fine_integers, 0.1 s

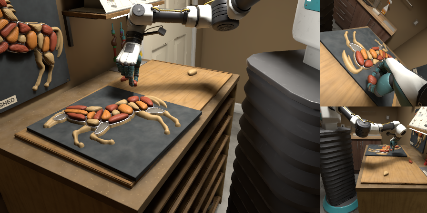R 400 -462 84, 0 0 -100, 46 89 0, 13, tips 15 27 124, 15 64 125, 7 45 63, -10 43 56, -22 41 51. Base. Camera 459 461 471, -15 -87 -47, -98 17 -1
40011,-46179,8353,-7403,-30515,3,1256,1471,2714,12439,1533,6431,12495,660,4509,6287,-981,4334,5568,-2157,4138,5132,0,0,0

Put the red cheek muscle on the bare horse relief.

39952,-46111,8419,-7411,-30542,-20,0,1618,3587,12189,1646,5604,12275,660,4523,6297,-994,4363,5541,-2118,4137,5137,369,-420,230
